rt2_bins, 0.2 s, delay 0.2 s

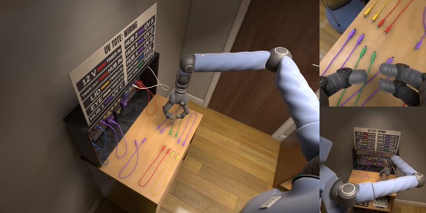R 720 -251 111, -21 31 -93, 66 75 11, 19, tips 0 -22 158, 15 20 160, -15 20 160. Base. Camera 311 341 1132, 41 -45 -79, -68 -73 7

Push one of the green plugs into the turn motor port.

0 123 135 107 128 128 129 223 128 128 128 128 128 128 128 128 128 128 128 128
